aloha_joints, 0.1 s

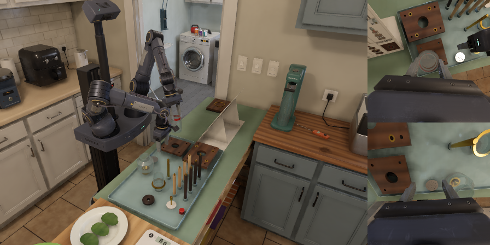R joints 13 43 39 102 -51 64 50, 456 -116 992, -1 0 -100, 4 -100 0, 68. L joints -26 18 2 116 -35 38 31, 433 63 1086, 35 -13 -93, -32 -95 1, 47. Torso joints 588. Base. Camera 1094 -1046 1817, -41 75 -51, 87 49 2
[-0.456, 0.311, 0.039, 2.016, -0.602, 0.667, 0.549, 0.43, 0.226, 0.743, 0.685, 1.774, -0.892, 1.113, 0.866, 0.62, 0.588, 0.000, 0.000, 0.000]

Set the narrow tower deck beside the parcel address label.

[-0.362, 0.235, -0.016, 2.064, -0.596, 0.651, 0.495, 0.37, 0.112, 0.862, 0.657, 1.744, -0.955, 1.081, 1.004, 0.62, 0.588, 0.000, 0.000, 0.000]
